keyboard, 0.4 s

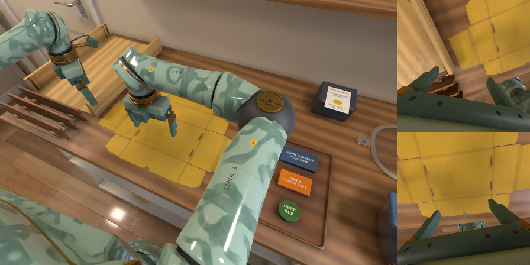R -143 480 366, 0 100 0, 95 0 -32, 110. L -374 456 503, 5 100 0, 50 -2 -87, 110. Base. Camera 605, -2 81 58, 100 3 0

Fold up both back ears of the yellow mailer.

L> d53 r8 w47 i1 e29 j1
